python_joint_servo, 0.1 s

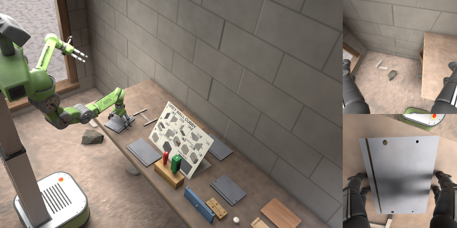R joints -13 17 33 39 35 -109 -58, 577 -83 810, 0 0 -100, -28 96 0, 126, tips 18 -84 141, 18 83 141, -18 83 142, -18 -83 142. L joints 30 -27 84 72 47 -105 108, 554 402 1120, 70 12 -71, 18 -98 0, 126, tips 18 101 127, 18 -102 128, -18 -102 128, -18 102 128. Torso joints 755. Base. Camera -258 -1411 2340, 52 52 -67, 75 -65 8
right.servo_j([-0.227, 0.303, 0.581, 0.678, 0.608, -1.897, -1.021])
right.gripper.move(0.126)
right.move_thumb(0.018, -0.084, 0.141)
right.move_index(0.018, 0.083, 0.141)
right.move_middle(-0.018, 0.083, 0.142)
right.move_ring(-0.018, -0.083, 0.142)
left.servo_j([0.529, -0.467, 1.472, 1.263, 0.826, -1.829, 1.879])
left.gripper.move(0.126)
left.move_thumb(0.018, 0.101, 0.127)
left.move_index(0.018, -0.102, 0.128)
left.move_middle(-0.018, -0.102, 0.128)
left.move_ring(-0.018, 0.102, 0.128)
torso.move(0.755)
base.move(0.000, 0.000, 0.000)

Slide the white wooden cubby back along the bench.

right.move_thumb(0.018, -0.082, 0.142)
right.move_index(0.018, 0.082, 0.142)
right.move_middle(-0.018, 0.082, 0.142)
right.move_ring(-0.018, -0.082, 0.142)
